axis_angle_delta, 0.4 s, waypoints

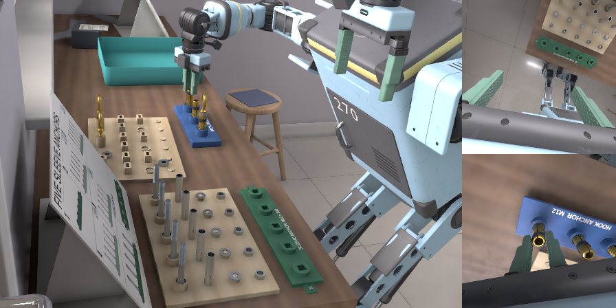R 350 -509 93, 1 0 -100, -38 92 0, 23. L 368 278 419, 0 0 -100, 0 -100 0, 110. Base. Camera 907 907 689, -40 -79 -47, -91 41 9

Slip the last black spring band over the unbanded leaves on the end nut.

right position: 0.0 0.0 -1.1; gripper: 0.0
base: 0.0 0.0 0.0
